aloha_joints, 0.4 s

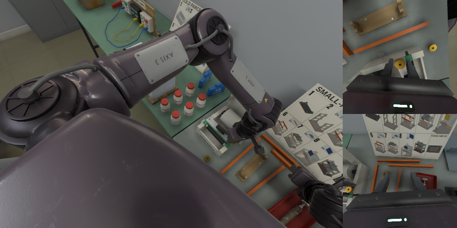R joints 63 72 -98 126 -26 -53 -64, 465 -246 197, 64 -5 -76, -7 -100 0, 59. L joints 89 -3 -131 75 -49 9 -136, 467 -9 91, 0 0 -100, -80 59 0, 36. Torso joints 874. Base. Camera 105 42 767, 36 33 -87, 67 -75 0
[1.551, -0.044, -2.292, 1.302, -0.863, 0.154, -2.367, 0.33, 1.108, 1.263, -1.717, 2.203, -0.455, -0.924, -1.114, 0.54, 0.874, 0.000, 0.000, 0.000]

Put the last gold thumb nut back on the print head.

[1.559, -0.041, -2.288, 1.310, -0.869, 0.157, -2.365, 0.34, 1.108, 1.263, -1.717, 2.204, -0.455, -0.925, -1.114, 0.54, 0.874, 0.000, 0.000, 0.000]
